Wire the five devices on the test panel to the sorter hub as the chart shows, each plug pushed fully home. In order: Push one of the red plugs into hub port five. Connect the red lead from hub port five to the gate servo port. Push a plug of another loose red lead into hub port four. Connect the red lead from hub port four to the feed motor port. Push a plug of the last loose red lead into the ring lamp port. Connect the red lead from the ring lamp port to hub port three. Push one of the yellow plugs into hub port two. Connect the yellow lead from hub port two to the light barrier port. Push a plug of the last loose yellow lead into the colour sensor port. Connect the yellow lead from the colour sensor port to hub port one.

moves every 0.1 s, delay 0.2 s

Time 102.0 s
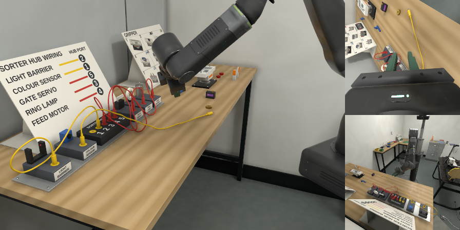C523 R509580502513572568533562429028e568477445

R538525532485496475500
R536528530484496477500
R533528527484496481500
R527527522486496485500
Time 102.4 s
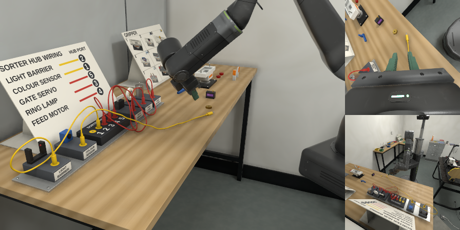C523 R525589516537575554555530422028e565481456

R520524516490497489500
R513519509494498493500
R507514504497499497500
R503507501
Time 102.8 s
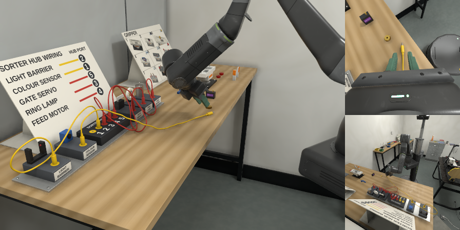C523 R536601525550575542562503422028e560489466

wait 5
R502499500
hold
hold
hold
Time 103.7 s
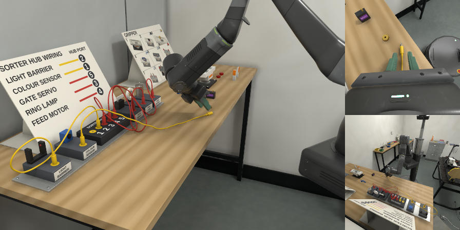C523 R537603525551575541562501422028e559491468

R504502503
R507506506
R511510510
R512513511
R510514509500501500500
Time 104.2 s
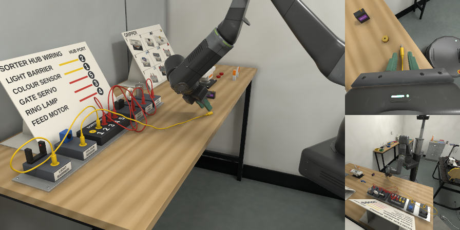C523 R538605527551575541562501422028e559492469

R506512505
R503509502500500500500
R502505500
R501502499
